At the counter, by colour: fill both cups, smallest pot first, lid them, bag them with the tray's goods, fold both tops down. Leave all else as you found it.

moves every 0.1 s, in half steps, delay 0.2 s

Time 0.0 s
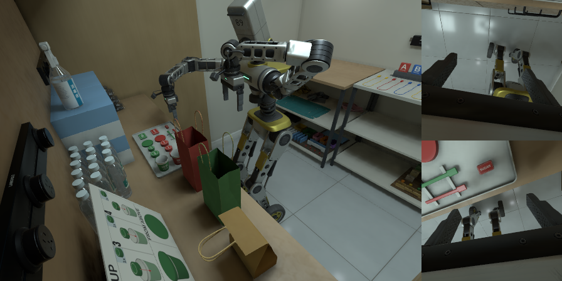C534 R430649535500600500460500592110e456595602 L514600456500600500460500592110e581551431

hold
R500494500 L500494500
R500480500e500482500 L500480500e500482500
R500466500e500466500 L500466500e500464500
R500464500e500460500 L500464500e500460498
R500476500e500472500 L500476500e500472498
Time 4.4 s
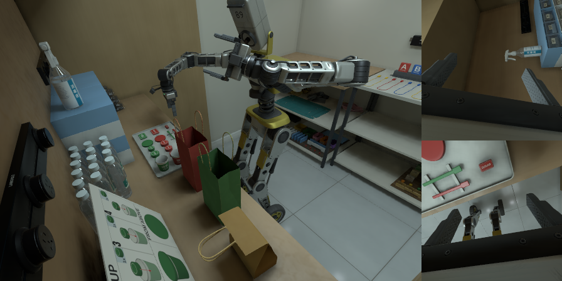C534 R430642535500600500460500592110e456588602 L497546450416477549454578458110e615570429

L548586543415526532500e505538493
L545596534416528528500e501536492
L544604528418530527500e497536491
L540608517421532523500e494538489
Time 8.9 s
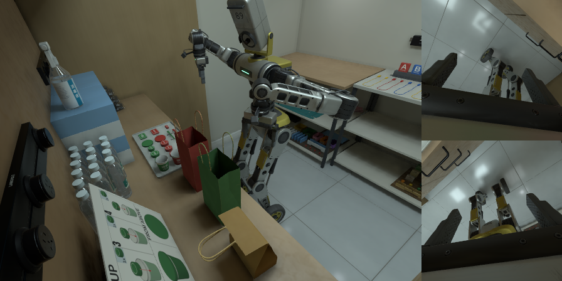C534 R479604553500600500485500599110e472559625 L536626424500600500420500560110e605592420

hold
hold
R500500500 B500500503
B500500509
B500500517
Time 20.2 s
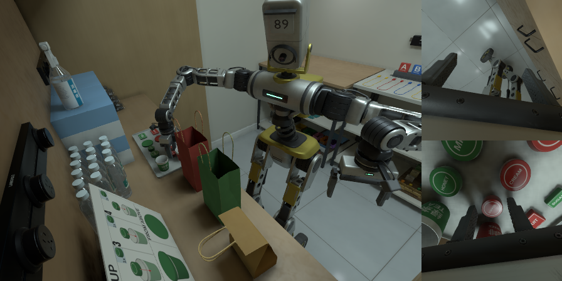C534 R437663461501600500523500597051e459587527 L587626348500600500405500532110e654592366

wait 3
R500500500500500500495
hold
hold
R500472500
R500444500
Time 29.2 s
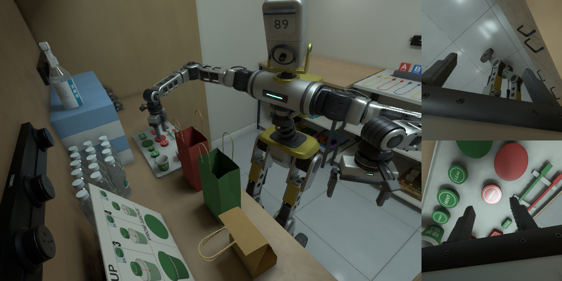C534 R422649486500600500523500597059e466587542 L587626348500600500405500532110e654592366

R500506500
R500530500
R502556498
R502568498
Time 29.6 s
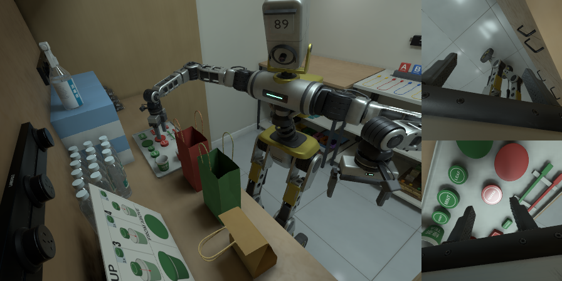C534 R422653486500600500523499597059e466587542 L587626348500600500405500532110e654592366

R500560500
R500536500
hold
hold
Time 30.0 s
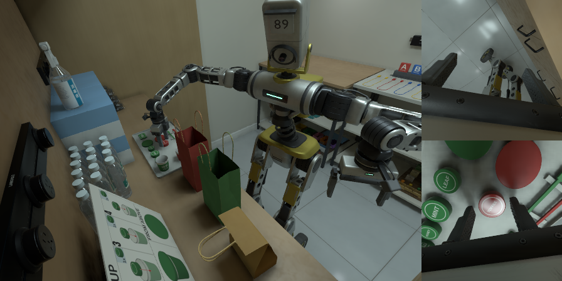C534 R422663486500600501523499597059e465590540 L587626348500600500405500532110e654592366

R500498500498500500480
hold
R500500500
hold
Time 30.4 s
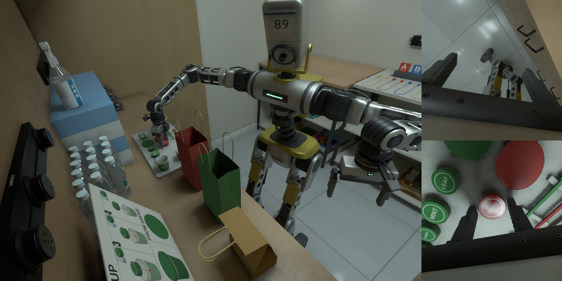C534 R422663486500600500523500597043e465590540 L587626348500600500405500532110e654592366

hold
R500500500500500500495
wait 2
R500472500e502490502
R503444496500498500500e505484507
R515426484500496500500e503482505
R530426468500492500500e500482498
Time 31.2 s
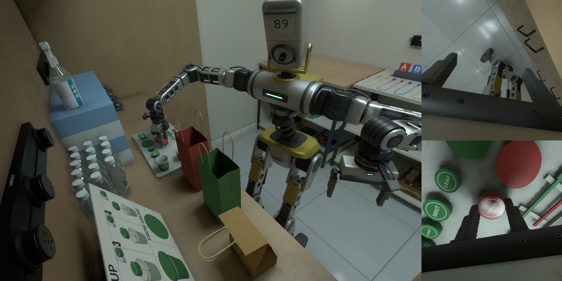C534 R423656485500600500522500597043e466588541 L587626348500600500405500532110e654591366

R545446449500484500500
R558474433502478500500
R563492425502476500500
R565498426500476500500
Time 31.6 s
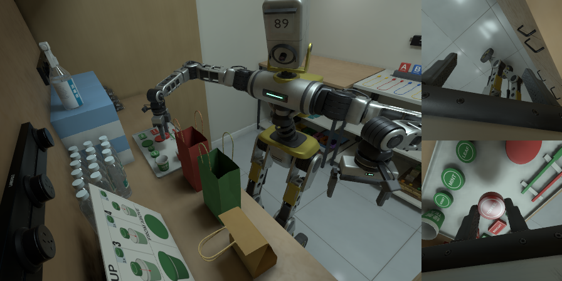C534 R431646475500600500512500599043e465585539 L587626348500600500405500532110e655592366

R565500428498476498500
R563500429498478498500e482484450
R553500438500482500500
R540500454500486500500
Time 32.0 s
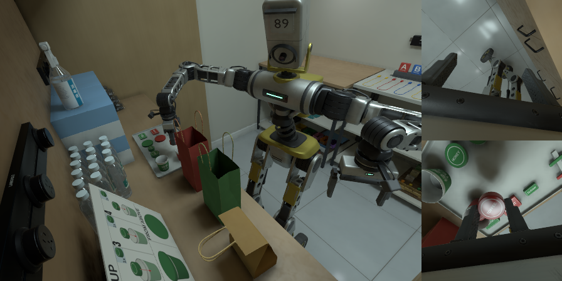C534 R445646460500600500495500600043e461582530 L587626348500600500405500532110e654592366

R522500475498492500500
R508500491
R500500500
hold
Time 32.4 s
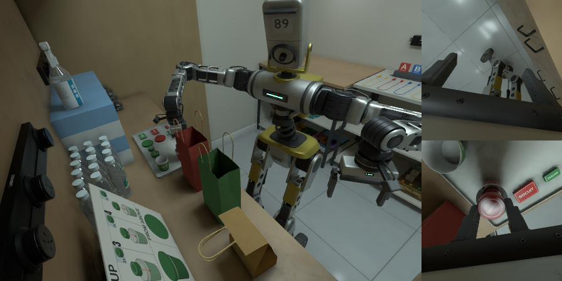C534 R451646453500600500488500599043e459581525 L587626348500600500405500532110e654592366

hold
hold
R498518500
R498532502500500500510
R500526502
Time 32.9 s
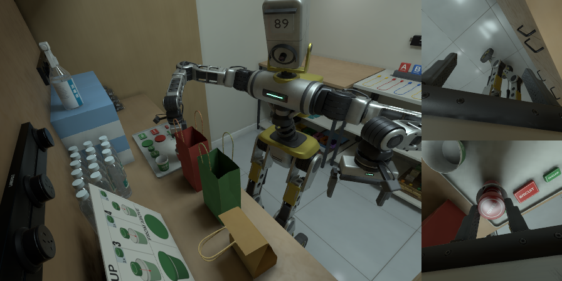C534 R451647453500600499488501599043e459582525 L587626348500600500405500532110e654592366

R500510500
hold
hold
hold
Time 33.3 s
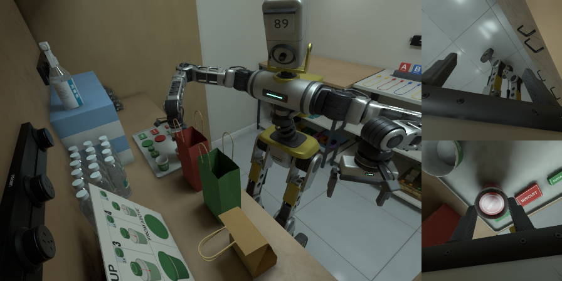C534 R451651454500600499488501599053e459583524 L587626348500600500405500532110e654592366

R478488512500504500500
R451478524502510500500
R425484538500518500500
R409498546500520500497
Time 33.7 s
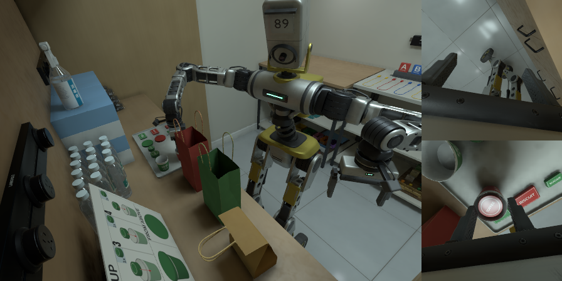C534 R444648457500600500493500600053e460583526 L587626348500600500405500532110e654592366

R400504550500522500500
R398504550502522500500e502500502
R400504552502524500500e497498491
R403502548500522502500e494502485
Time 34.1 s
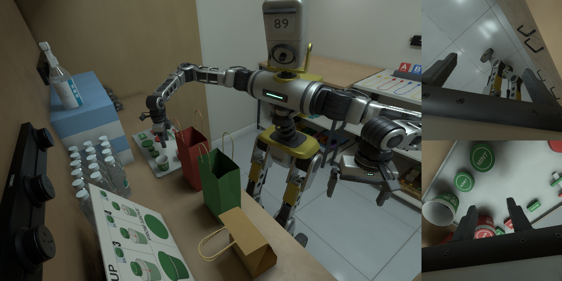C534 R425648466501600500508500600050e460584528 L587626348500600500405500532110e655592366

R418504543500518502500e493502481
R436502532500514502500e493504481
R463500516502508502500
hold
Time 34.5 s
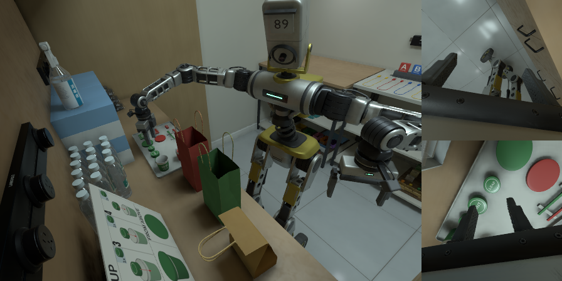C534 R407649475500600500521500598050e459584525 L587626348500600500405500532110e654592366

R500500500
R502500500500500500500
R500504500
R500530500
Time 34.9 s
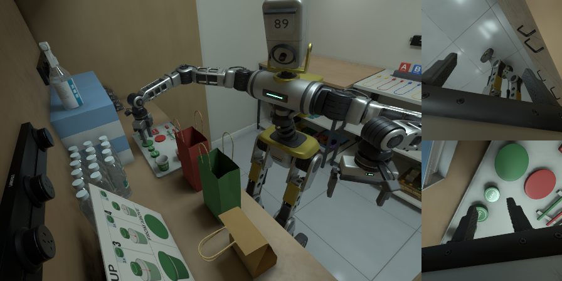C534 R406649476500600501523499597050e459584524 L587626348500600500405500532110e654592366

R502556498498500500500
R502566500
R500558500
R500536500
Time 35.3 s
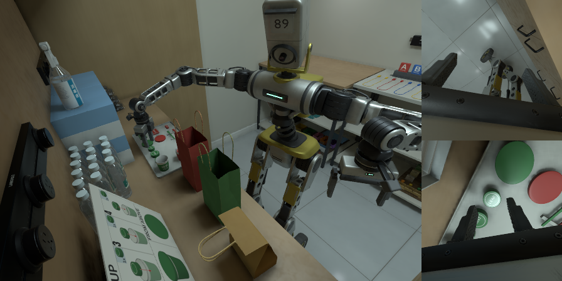C534 R406660476501600500523500597050e458588523 L587626348500600500405500532110e654592366

hold
hold
R500498500500500502479
hold
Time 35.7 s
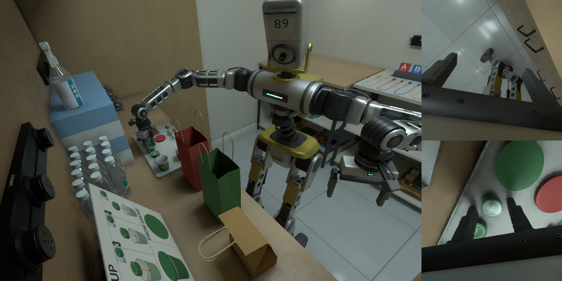C534 R406663476500600500523500597050e458590522 L587626348500600500405500532110e654592366

R500500500500500500500
hold
R500500498500500500495
hold
R500500500
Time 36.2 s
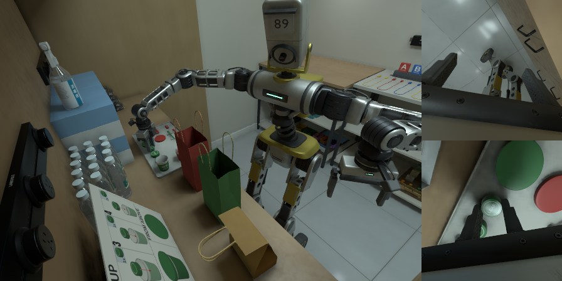C534 R406663476500600500523500597033e458590523 L587626348500600500405500532110e654592366

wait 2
R500470500
R503440496
R514424480500496500500
R525428460500490498500
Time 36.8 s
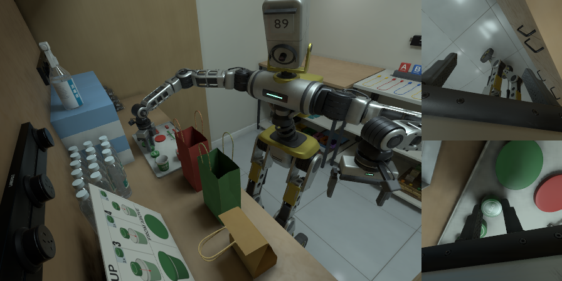C534 R406657475500600499523501597033e459588524 L587626348500600500405500532110e654592366

R537448435500484498500e496472475
R548474421500478500500
R553492414500476500500
R553500414500478500500
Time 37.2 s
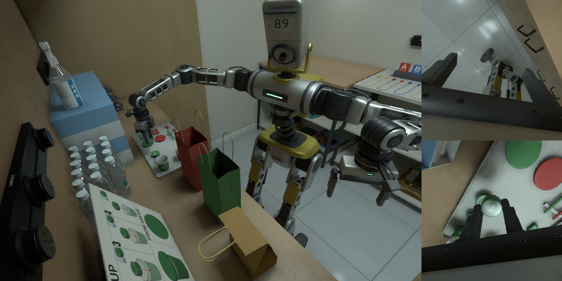C534 R412646465500600500514500599033e458582520 L587626348500600500405500532110e654592366

R553502414500478500500
R553500416500478500500
R545500428500480500500
R533500447500486500500
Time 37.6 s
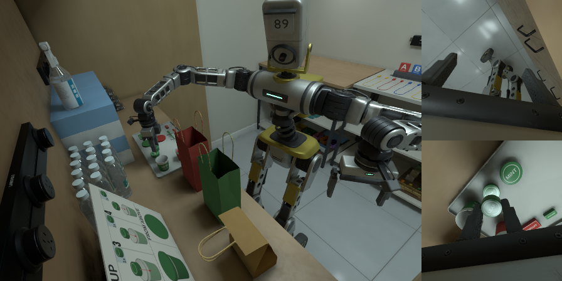C534 R424646447500600500497500600033e457582509 L587626348500600500405500532110e654592366

R517500470498492500500
hold
hold
R500500500
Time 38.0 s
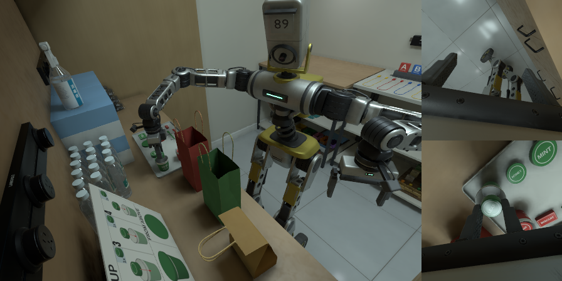C534 R430646438500600500488500599033e457582504 L587626348500600500405500532110e654592366

R500502500
R500518500
R500534502500500500510
R502528502
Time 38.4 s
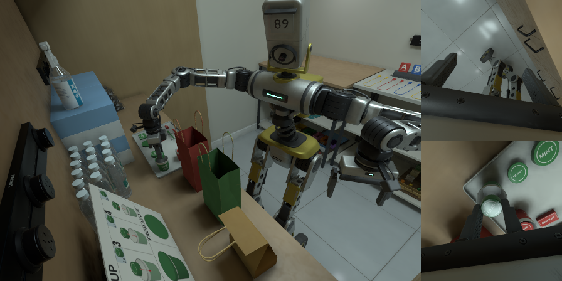C534 R430646438500600499488501599033e456582504 L587626348500600500405500532110e654592366

hold
hold
hold
hold
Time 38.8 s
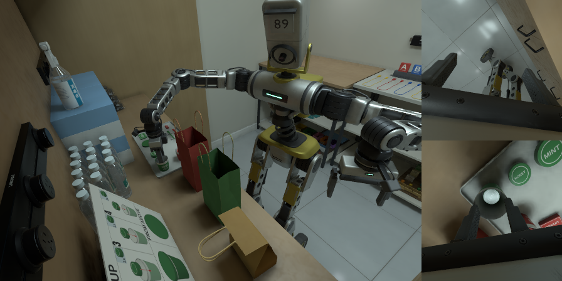C534 R430651438500600499488501599043e456584505 L587626348500600500405500532110e654592366

R492488511500508500504e501490506
R482480523500518500513e502486514
R473486538500530500500
R469500550502536498500
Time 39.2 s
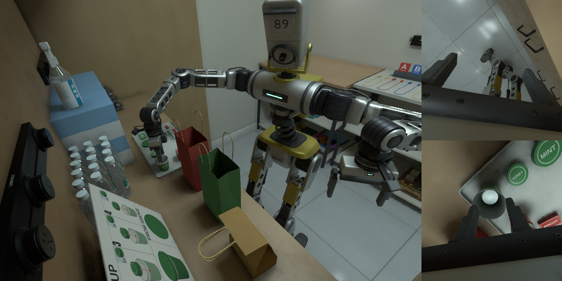C534 R428648441500600499497501600056e456582506 L587626348500600500405500532110e654592366

R469506552502536498500
R472506544500532500500
R481502527500520500500
hold
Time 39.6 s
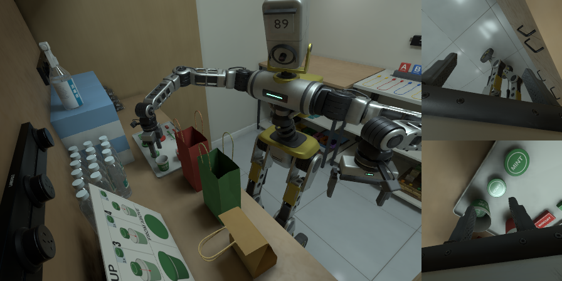C534 R422649450500600500520500598056e457583512 L587626348500600500405500532110e654592366

R500500500
hold
hold
hold
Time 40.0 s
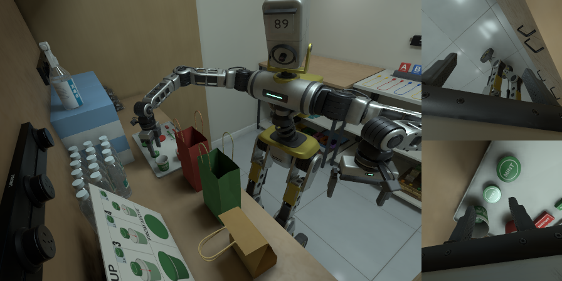C534 R421649451501600500523500597056e457583513 L587626348500600500405500532110e654592366

R500530500
R500560500500502502500
R500570500
R500560500
R502536500
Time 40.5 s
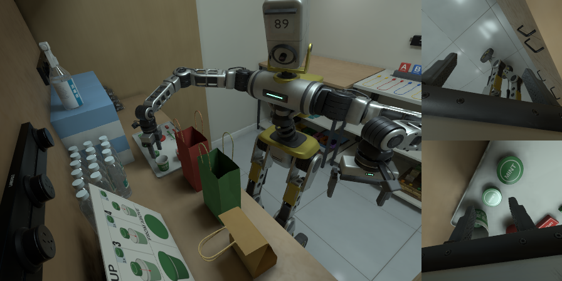C534 R421657451500600500523500597056e456587512 L587626348500600500405500532110e654592366

hold
R500500500
R500500500500500500479
hold
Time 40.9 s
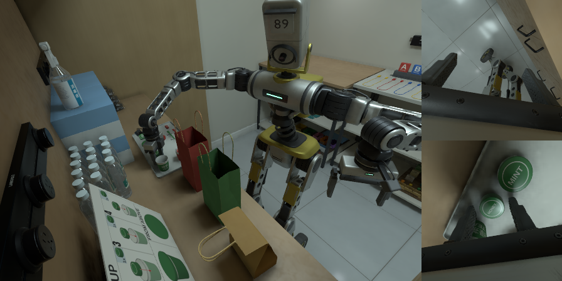C534 R421663451500600500523500597056e456589512 L587626348500600500405500532110e654592366

R500500500
hold
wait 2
R500472500
R500444500e503470507
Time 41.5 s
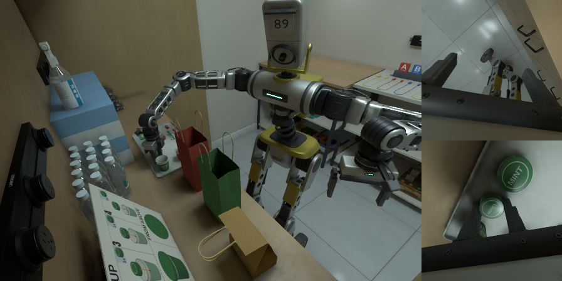C534 R421663451500600500523500597038e456589512 L587626348500600500405500532110e654592366

R500424498
R505424495500496500500
R511446482500486500500
R519474469500476500500
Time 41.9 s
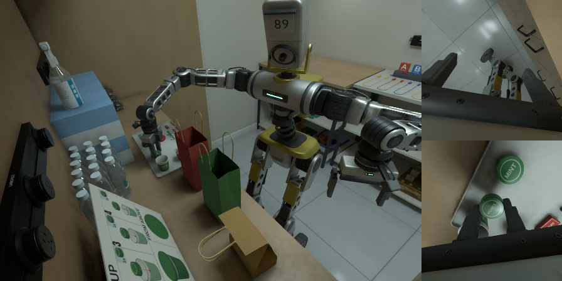C534 R422648450499600500521501598038e457583513 L587626348500600500405500532110e654592366

R525494458502470498500
R528498454500468500500
R528500456500468500500
R525500462500472500500
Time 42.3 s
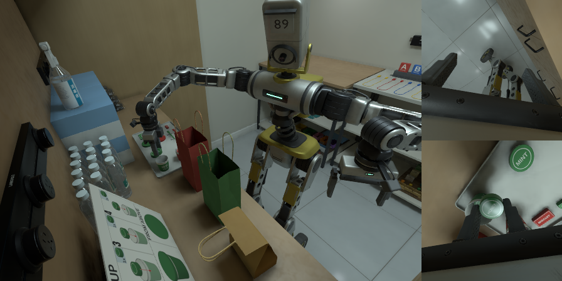C534 R427646443500600500502500600038e457581508 L587626348500600500405500532110e654592366

R516502474500482500500
hold
hold
hold
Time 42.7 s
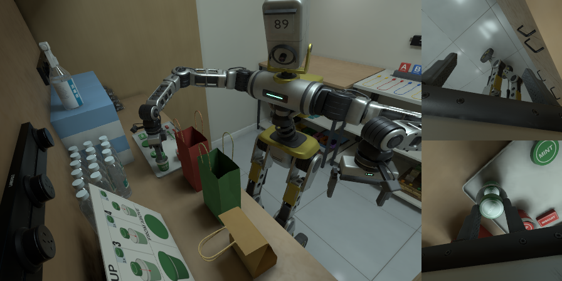C534 R430646437499600500488500599038e457581504 L587626348500600500405500532110e654592366

R500516502
R499532504500500500510
R497526504
hold
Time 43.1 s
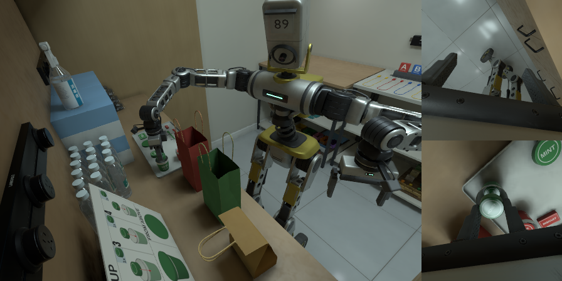C534 R430649438500600500488500599043e456583504 L587626348500600500405500532110e654592366

R500500500
hold
hold
hold
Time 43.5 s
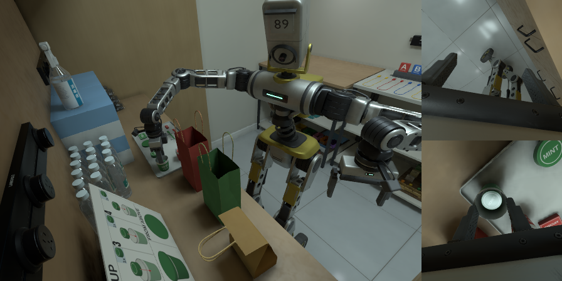C534 R430651438499600500488500599048e456583504 L587626348500600500405500532110e654592366

R489488514500506500503
R478480533500514500509
R466486555500522500500
R457498572500528498503
R450504579500530498500e506500548
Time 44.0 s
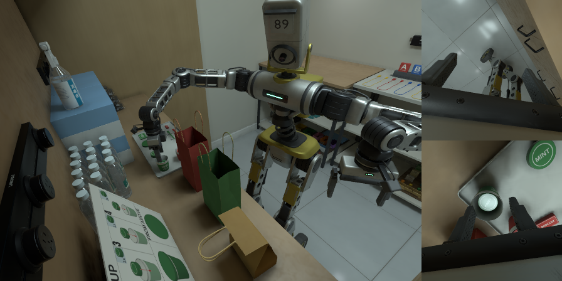C534 R427648442499600500495500600057e457583509 L587626348500600500405500532110e654592366

R451506577500530500500
R459504564500526500500
R471504550500518500500
R483502528500510500500
